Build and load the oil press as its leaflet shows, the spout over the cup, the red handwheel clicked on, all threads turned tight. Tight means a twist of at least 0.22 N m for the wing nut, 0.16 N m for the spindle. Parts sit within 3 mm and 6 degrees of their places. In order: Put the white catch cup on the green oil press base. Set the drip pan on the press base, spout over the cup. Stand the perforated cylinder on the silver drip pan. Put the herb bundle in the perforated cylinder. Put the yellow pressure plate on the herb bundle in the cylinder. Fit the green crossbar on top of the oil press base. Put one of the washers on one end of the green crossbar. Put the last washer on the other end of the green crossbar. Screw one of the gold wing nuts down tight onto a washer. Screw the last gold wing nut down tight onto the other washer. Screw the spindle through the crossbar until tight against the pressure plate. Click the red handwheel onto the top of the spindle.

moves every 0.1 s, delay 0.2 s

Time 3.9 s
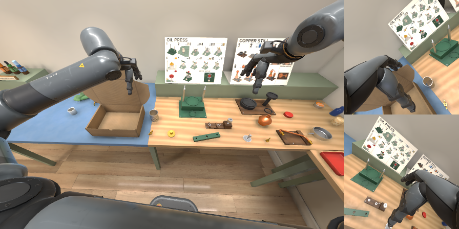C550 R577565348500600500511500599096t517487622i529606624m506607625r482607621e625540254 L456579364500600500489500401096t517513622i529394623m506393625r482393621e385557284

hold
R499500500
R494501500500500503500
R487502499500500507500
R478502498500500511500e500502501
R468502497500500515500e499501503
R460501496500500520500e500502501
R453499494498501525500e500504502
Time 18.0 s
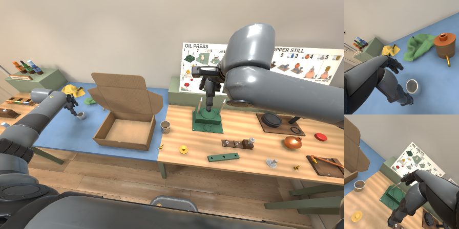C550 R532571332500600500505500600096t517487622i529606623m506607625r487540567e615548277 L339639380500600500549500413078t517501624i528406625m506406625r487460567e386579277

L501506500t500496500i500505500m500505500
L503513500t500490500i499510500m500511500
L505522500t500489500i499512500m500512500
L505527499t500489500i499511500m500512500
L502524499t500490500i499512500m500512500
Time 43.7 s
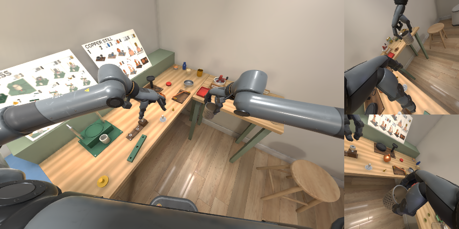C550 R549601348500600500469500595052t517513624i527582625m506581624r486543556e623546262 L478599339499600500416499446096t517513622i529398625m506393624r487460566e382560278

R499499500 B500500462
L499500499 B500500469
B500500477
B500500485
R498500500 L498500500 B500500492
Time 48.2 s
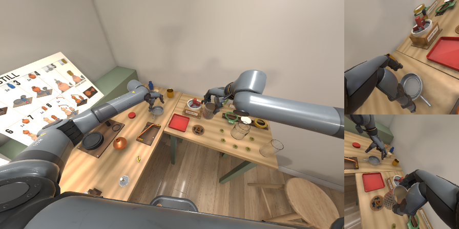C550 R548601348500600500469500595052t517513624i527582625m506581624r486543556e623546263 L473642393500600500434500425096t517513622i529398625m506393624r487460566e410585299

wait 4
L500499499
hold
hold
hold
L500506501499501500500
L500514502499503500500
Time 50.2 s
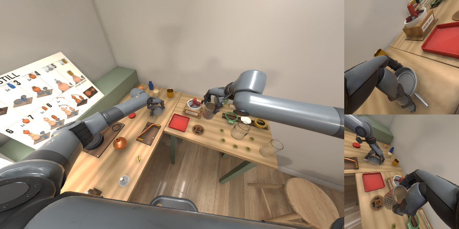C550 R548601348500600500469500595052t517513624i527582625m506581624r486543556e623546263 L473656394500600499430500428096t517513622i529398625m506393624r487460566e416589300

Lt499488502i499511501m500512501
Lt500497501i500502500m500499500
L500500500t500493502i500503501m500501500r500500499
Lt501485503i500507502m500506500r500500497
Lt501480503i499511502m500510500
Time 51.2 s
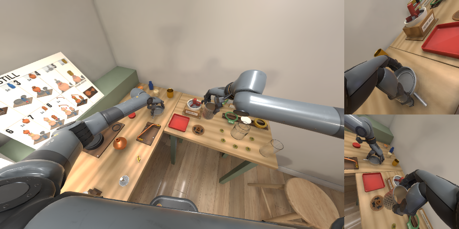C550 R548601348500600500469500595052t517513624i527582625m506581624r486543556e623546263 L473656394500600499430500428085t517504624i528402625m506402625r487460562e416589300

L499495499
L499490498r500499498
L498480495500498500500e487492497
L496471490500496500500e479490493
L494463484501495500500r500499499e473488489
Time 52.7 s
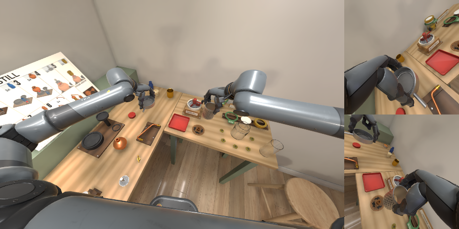C550 R548601348500600500469500595052t517513624i527582625m506581624r486543556e623546263 L464610370500600501452501412085t517504624i528403625m506402625r487458557e389573285

L497485492
L498493496499499500500
hold
hold
hold
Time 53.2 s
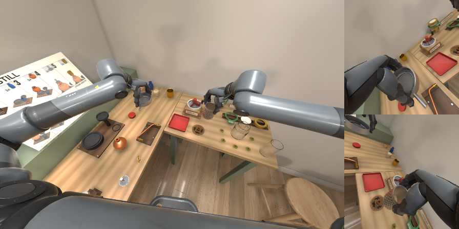C550 R548601348500600500469500595052t517513624i527582625m506581624r486543556e623546263 L462601365500600500458500409085t517504624i528403625m506402625r487458557e385567281

B500500502
B500500507
B500500516
B500500525
R498499500 Lt501483502r500499499 B500500533
B500500540
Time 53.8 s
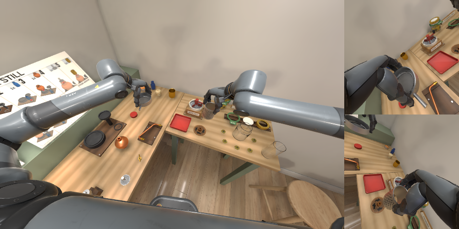C550 R548601348500600500469500595052t517513624i527582625m506581624r486543556e623546262 L462601365500600500458500409085t517504624i528403625m506402625r487458557e385567283

B500500547
L499499499 B500500553
B500500559
R499499500 L499499499 B500500565
B500500570
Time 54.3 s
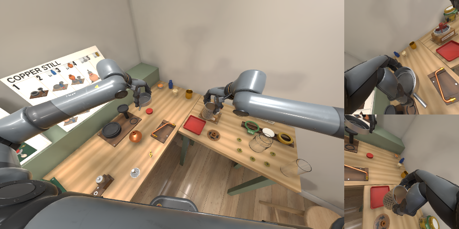C550 R548601348500600500469500595052t517513624i527582625m506581624r486543556e623546263 L461601365500600500458500409085t517504624i528403625m506402625r486457556e385567281

B500500574
R499500499 B500500578
L499499499 B500500581
B500500583
B500500584
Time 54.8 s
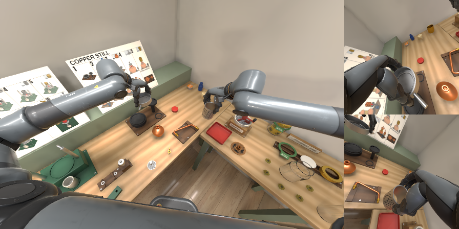C550 R548601348500600500469500595052t517513624i527582625m506581624r486543556e623546263 L461601365500600500458500409085t517504624i528403625m506402625r486457556e385567281

B500500584
B500500583
B500500582
Rt502516498m500490498 B500500581
B500500578
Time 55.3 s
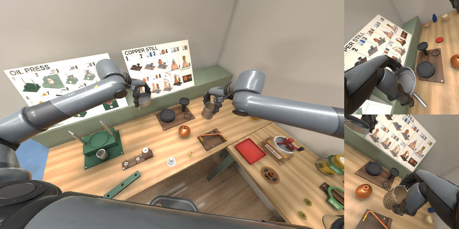C550 R548601348500600500469500595052t517513624i527582625m506581624r486543556e624546259 L461601365500600500458500409085t517504624i528403625m506402625r486457556e387566284

B500500574
B500500569
B500500564
R501499499 L501499500 B500500558
B500500552
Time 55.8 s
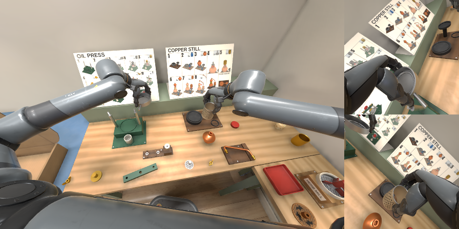C550 R548601348500600500469500595052t518513624i527582625m506581624r486543556e624546260 L461601365500600500458500409085t517504624i528403625m506402625r486457556e387567284

B500500545
L501499499 B500500538
B500500530
R502499499 Lt501484503i499511502 B500500522
L501499500 B500500514
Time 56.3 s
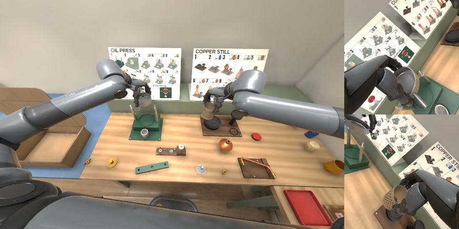C550 R548601348500600500469500595052t518513624i527582625m506581624r486543556e623546262 L461601365500600500458500409085t517504624i528403625m506402625r486457556e386567282

L502499500 B500500506
hold
hold
hold
Rt500516498i500493500
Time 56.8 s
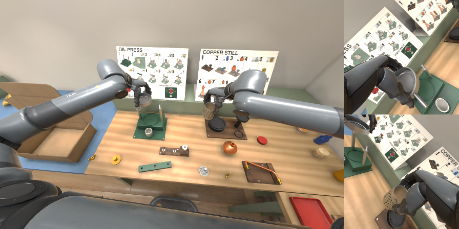C550 R548601348500600500469500595052t518513624i527582625m506581624r486543556e623546263 L462601365500600500458500409086t516506624i528404625m506403625r486457556e385567281

hold
hold
L501505500
L502513500
L503526500500501500500
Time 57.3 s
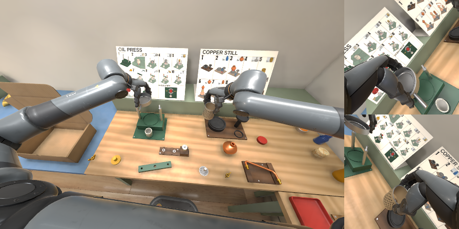C550 R548601348500600500469500595052t517513624i527582625m506581624r486543556e623546263 L462602365500600500458500409086t516506624i528404625m506403625r486457556e385567281

L504537501
L505546501500501500500
L505550501
L505547501501501500500
L504540500t502483503m499508500
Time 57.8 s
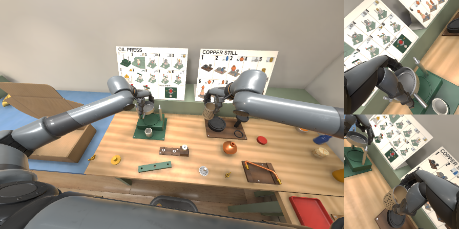C550 R548601348500600500469500595052t517513624i527582625m506581624r486543556e623546263 L463617365500600500457500410086t516506624i528404625m506403625r486457556e387575281

L503527500
L502515500500500500500
L500506499
L500501499
hold
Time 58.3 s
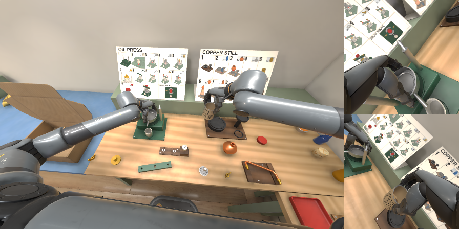C550 R548601348500600500469500595052t517513624i527582625m506581624r486543556e623546263 L465637366500600500456500410086t517506624i528404625m506403625r486457556e391584280

hold
L500501500
L501505501500501500500
L501510501
L501512501
L501511500
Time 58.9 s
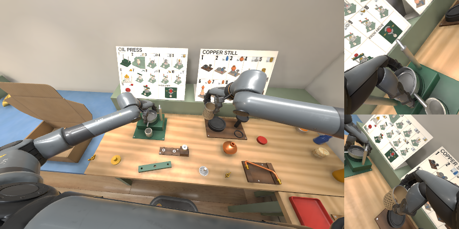C550 R548601348500600500469500595052t517513624i527582625m506581624r486543556e623546263 L465638366500600500455500411086t517506624i528404625m506403625r486457556e391585280

L500507499
L500503499
hold
hold
L500500500t500484503i500511501m499508501
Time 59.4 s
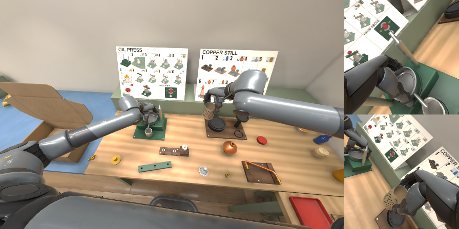C550 R548601348500600500469500595052t517513624i527582625m506581624r486543556e623546263 L466642366500600500455500411086t517506624i528404625m506403625r486457556e392587280

hold
hold
hold
R494499497 Lt500485503i500508501m499507500
R487499493500499500500 Lt500494502i500503501m500503500
R476499489500498500500 Lt500501500i500499500m500499500
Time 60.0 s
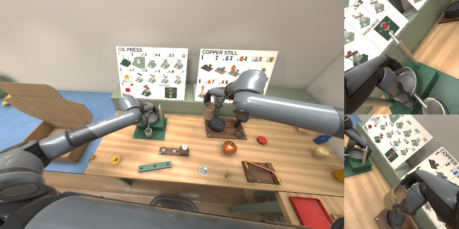C550 R548601348500600500469500595052t517513624i527582625m506581624r486543556e623546263 L466642366500600500455500411087t517507624i528404625m506403625r486457556e392587280

R466500485500498500500 L499498500i500499500m500499500
R456500482500497500500 L498491498500501500500t500502499i500499500m500498500
R450499483500496500500 L497483496500502500500t500502499i500498500m500498500
R447499486500496500500e476510536 L493474490500504500500i500496499m500495500r500500501
R445499491500496500500 L488468483500507499500t500503500i501494499m500493500r500501505
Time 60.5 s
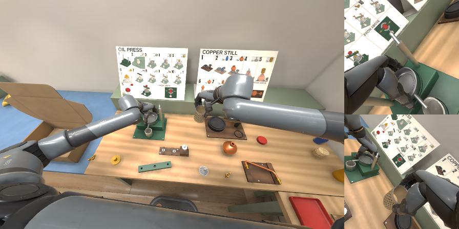C550 R533601342500600500466500594052t517513624i527582625m506581624r486543556e619550270 L465641366500600500454500411090t517508623i528402625m506401625r486457556e392586279

R445499498500496500500 L482467476500510499500t500502500i501494499
R445499504500496501500 L479470470500512500500t501502500m500496499r500501505
R447500510500496501500 L476479465500514500500r500501505
R449499517500495500500e456500530 L475490462499515500500i500498499r500501505
R452500524500495500500 L473501460499516500500t500501500r500501504
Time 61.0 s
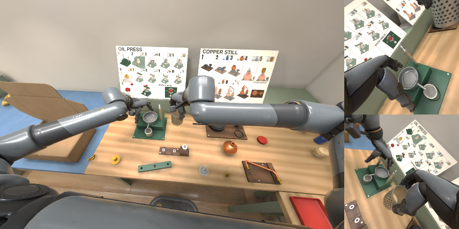C550 R504600339500600500459500591052t517513624i527582625m506581624r486543556e602555290 L458625356500600501442501419096t517512622i529396624m506394625r487458561e381570272

R455502528500496501500 L472510459499517500500
R461508530501497501500 L472514459499517500500
R468514530501497501500 L473514461499516500500
R474522529501497501500 L473514462500515500500
R478530528 L473515461500515500500e510469493
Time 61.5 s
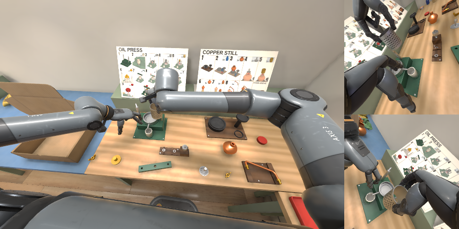C550 R479603351501600499452501588052t517513624i527582625m506581624r486543556e578557303 L444626334500600500420500440096t517513622i529397625m506393625r487460566e377538258

R482532525501498501500 L473514461500516500500
R486531520 L473514462499516500500
R491524514501499500500e484508500 L475516466499514500500
R497516508 L481516472499511500500
R500508504 L488513482499507500500
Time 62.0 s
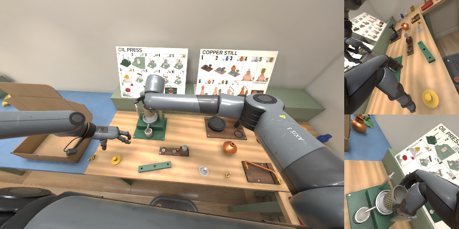C550 R466618364500600499448501585052t517513624i527582625m506581624r486543556e562564305 L430634314500600501406500465096t517513622i529397625m506393625r487460567e382521253

R501503501500500501500 L495509491500504500500
L498506497
hold
hold
hold
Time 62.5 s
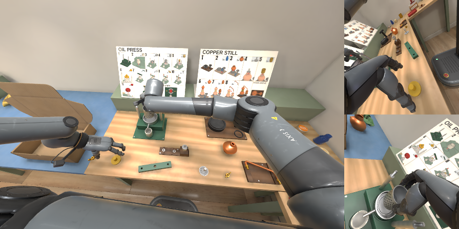C550 R465622367500600500448500585052t517513624i527582625m506581624r486543556e559565305 L424640305501600501403501477096t517513622i529397625m506393625r487460567e381523253

R502501499t499514498i501494499m500492498
R502503498t499512498i501495499m500493498
R502508497t499511499i501495500
R502513497t501511499i501496500m500494499
R502515498t501510499i501497500
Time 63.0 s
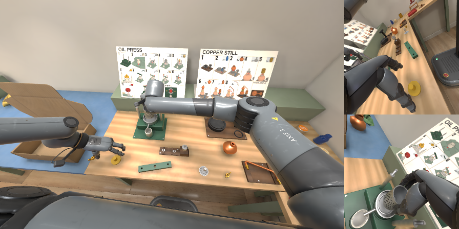C550 R465623366500600500448500585052t516512623i527581625m506581624r486543556e560565305 L424641305500600500403500477096t517513622i529397625m506393625r487460567e381523253

R500515499i501497500
R500511500t501509500i501497500
R500506500i500497500
Ri500496500
Rt501509499i500497500m500495499
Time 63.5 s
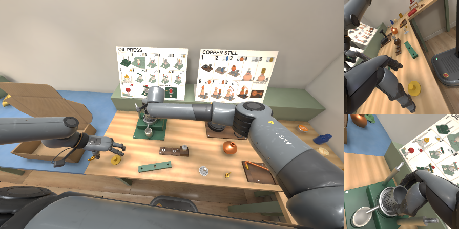C550 R466630366500600500448500585053t516512624i527582625m506581624r486543556e560569304 L424641305500600500403500477096t517513622i529397625m506393625r487460567e381523253

Ri500497500
Ri500497500
Rt501506500m500496500 Lt500495501i500501500m500503500
R500500500t500502500i500499500m500499500 L500498499t500490502i499506500m500509500
Rt500499500i500501500m500501500 L500497499t500485502i499510500m500512500
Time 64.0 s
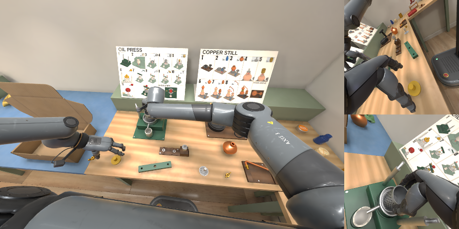C550 R466631366500600500448500585053t517512624i527582625m506581624r486543556e560570304 L424641305500600500403500477096t517513622i529398625m506393625r487460567e381523253

R501499500t500499500i500502500 Li499508499m500512500
R501496500t500498500i500502500m500502500 Li499508499m500512500
R500488500t500498500i500503500m500503500 L500501500i499510499m500512500
R500479500t500494500i501505500m500506500r500499502 L500503500499500501500t499498498i500505500m500511500
R501469500t500490500i501510500m500511500r500499505e505482504 Lt499493499i499505500m500505500
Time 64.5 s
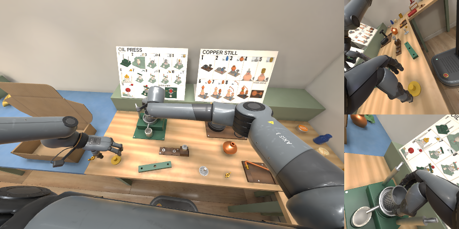C550 R466630366500600500448500585056t517510624i527584625m506583624r486543556e560569304 L424640305500600500403500477071t517496626i528410625m506408625r487460567e381522253

R503463499t500485500i501514500m500514500r500499505e507479504 L500501499500500500500t500491499i500503500m500503500
R511464497500502500500t500488500i501511500m500512500r500499505e514482502 Lt500498500i500505500m500503500
R521470495500503500500r500499505e522486500 Lt500499500i500502500m500501500
R535478492500505500500r500499505e534489496 L501499500t500498500m500501500
R545485490500507500500 Lt500490499i500504500m500504499r500500499
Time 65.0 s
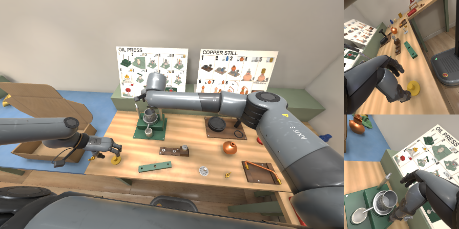C550 R469613365500600500449500586090t516494624i528600625m506599625r487541562e564561306 L424641305500600500403500477054t517490624i527419625m506419625r487460567e381523253

R551493489499508500500 Lt500498500i500499500m500499500r500500501
R554498488499508499500 Lm500499500
R555502488499508499500 Lr500500501
R555505487499508500500e543499476 Lm500499500
R555507487500508500500e541498473
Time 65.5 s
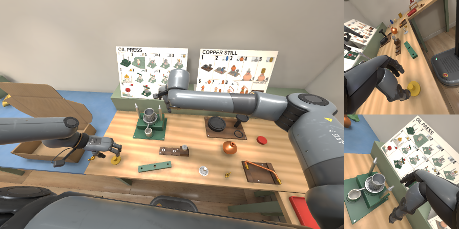C550 R495607359500600501461499592091t516493624i528600625m506601625r487541566e586559300 L424641305500600500403500477051t517487624i527419625m506420624r487460567e381523253

R556507488500508499500e539498470
R555508488499509499500e536497468
R555508488499509500500e533494466 L500500500
R554507488500508500500e531492463
R554507487500508499500e527490463
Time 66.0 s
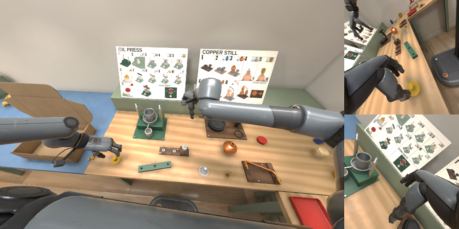C550 R524610353500600500476500597091t516493624i528600625m506601625r487541566e608558285 L424641305500600500403500477052t517488624i527419625m506419624r487460567e381523253

R554507487499508500500e524487462
R555507488499508500500
R555507488500508500500
R554507488500508500500
R554507488500508499500
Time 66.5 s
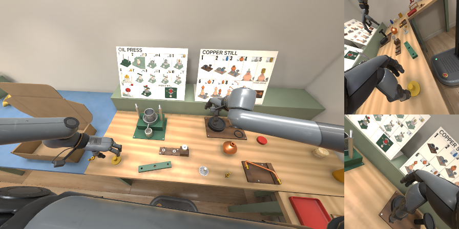C550 R554614346500600500491500600091t516493624i528600625m506601625r487541566e623552263 L424641305500600500403500477052t517488624i527419625m506419624r487460567e381523253

R554507488499508499500
R554507488499509500500
R555506488500509500500
R555506488500508500500
R554507487500508500500
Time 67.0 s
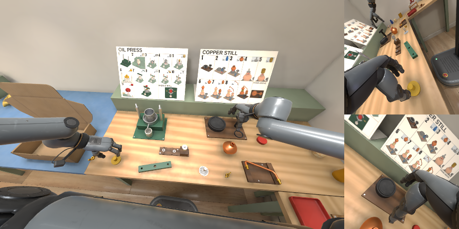C550 R581618340500600500506500600091t516493624i528600625m506601625r487541566e628543243 L424641305500600500403500477052t517488624i527419625m506419624r487460567e381523253

R554507487500508500500
R555507488500508499500
R554507488500508499500
R554507488500509500500
R554507488500509500500
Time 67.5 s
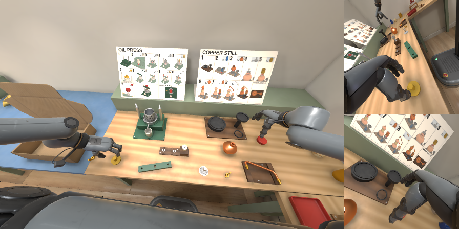C550 R614622333500600500522500598091t516493624i528600625m506601625r487541566e627533231 L424641305500600500403500477052t517488624i527419625m506419624r487460567e381523253

R554506488500508500500
R555506488500508500500
R554507488500508500500
R554507487500508499500
R554506488500509499500
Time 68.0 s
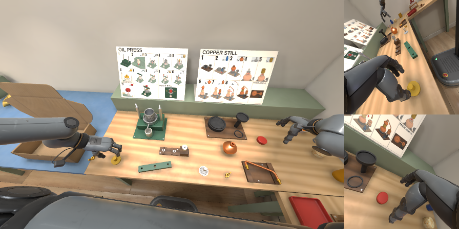C550 R643625326499600500537500593091t516493624i528600625m506601625r487541566e626530227 L424641305500600500403500477052t517488624i527419625m506419624r487460567e381523253

R554506488500509500500
R554506488500508500500
R555506488500508499500
R555507488500508499500
R554507488499509499500e503514517
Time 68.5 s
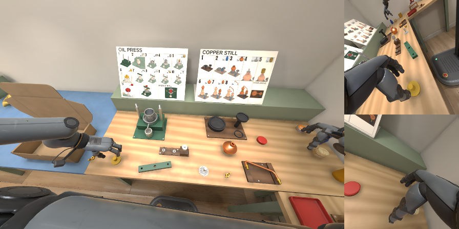C550 R673629320499600500551500586091t516493624i528600625m506601625r487541566e627534229 L424641305500600500403500477052t517488624i527419625m506419624r487460567e381523253

R553507489499508499500e503518520
R545507492500507499500
R536511491500506500500
R524510494
R512510497500502499500
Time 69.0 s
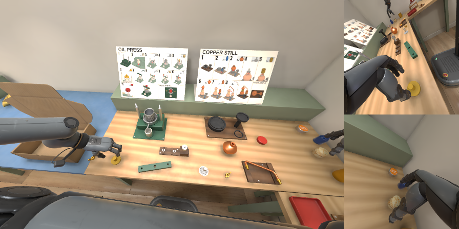C550 R699634314500600500563500578091t517493624i528600625m506601625r487541566e629543237 L424641305500600500403500477052t517488624i527419625m506419624r487460567e381523253

R505505499
hold
R500500500
hold
L500501500t500497500i500503500m500503500
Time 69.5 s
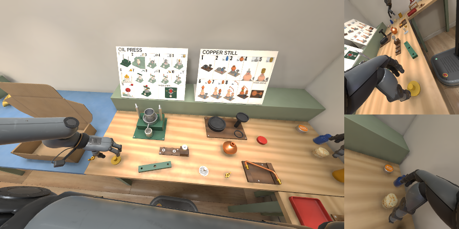C550 R705637313500600500565500576091t517493624i528600625m506601625r487541566e629549241 L424641305500600500403500477052t517488624i527419625m506419624r487460567e381523253

L500506500t500495500i500505500m500505500
L499513500t500495500
L499522500t500496500i500505500m500505500
L499528500t500496500i500505500m500505500
L499524499t500496500i500505500m500505500
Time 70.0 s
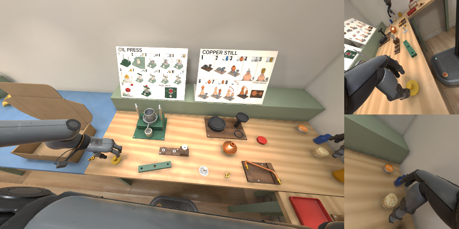C550 R705637313500600500565499576091t517493624i528600625m506601625r487541566e629549241 L424645305500600500403500477043t517483624i526423625m506424624r487460567e380525254

L499515500t500496500i500505500m500505500
L500507500t500496500i500505500m500505500
Lt500496500i500505500m500505500
Lt500495500i500505500m500505500
Lt500495500i500505500m500505500
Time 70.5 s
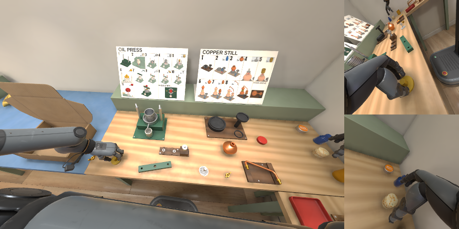C550 R705637313501600500565499576091t517493624i528600625m506601625r487541566e629549241 L424654305500600500403500477031t517478624i526431625m506431624r487460567e377534256

Lt500495500i500505500m500505500
Lt500495500i500505500m500505500
Lt500495500i500505500m500505500
Lt500495500i500505500m500505500
Lt500497500i500505500m500505500
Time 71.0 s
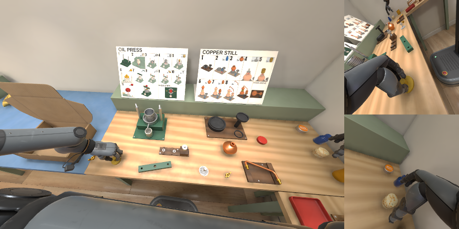C550 R705637313501600500565499576091t517493624i528600625m506601625r487541566e629549241 L424654305500600500403500477016t517471624i525438625m506438624r487460567e377534256

Lt500497499i500502499m500501499r500500499
Lt501491497i500503498m500502498r500500498
Lt501486496i500505498m500504498r500500497
Lt501486496i500506498m500505498r500500497
Li499507498m500506497r500500497
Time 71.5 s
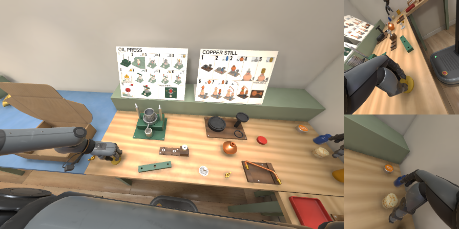C550 R705637313500600500565499576091t517493624i528600625m506601625r487541566e629549241 L424654305500600500403500477010t517468624i525441624m506441624r487460566e377534256

Rt500502500i500499500m500497500 Lr500500497
R500504500t500508500i499493500m500492500 Lr500500497
R500510501t500511500i499490500m500488500 Lr500500497
R501518502t500510499i499491499m500488500
R502523502t500510499i499491499m500488500 Lm500506498r500499497
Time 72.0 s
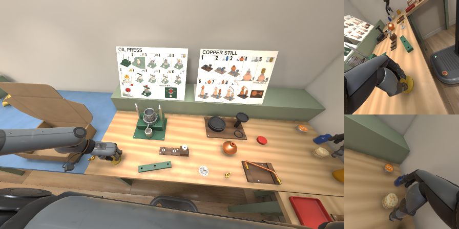C550 R705638313501600500565499576081t517498624i528595625m506595625r487541566e629549241 L424654305500600500403500477009t517467623i525441625m506442624r487460561e377534256

R502524502t500512500i499490500m500488500
R501521501499500500500t500513500i499488500m500488500
R500515500t500511500i499488500m500489500 Lr500499498
R500509500500500500500t500508500i499494500m500495500
R500504500t500496500i500495500m500497500
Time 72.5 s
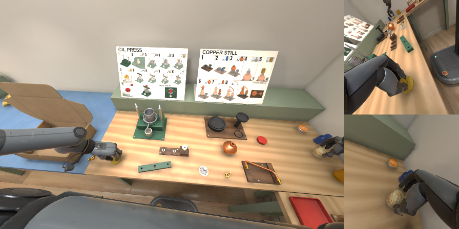C550 R705649314500600499565500576045t517516624i526579625m506576625r487541566e628559246 L424654305500600500403500477009t517467623i525441625m506442624r487459558e377534256

Rt500501500i500499500
Rt501505499i500498499m500497499r500500498
Rt501511498i500497499m500496498r500500497
Rt501511499
Rt501511499i500496500m500495499r500500497
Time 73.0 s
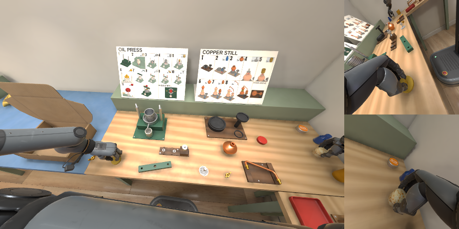C550 R705651314500600500565500576040t517517623i526573624m506572624r487541565e627561247 L424654305500600500403500477009t517467623i525441625m506442624r486458556e377534256

Rr500500497
Rt500510499
Ri500495499r500500497
hold
hold
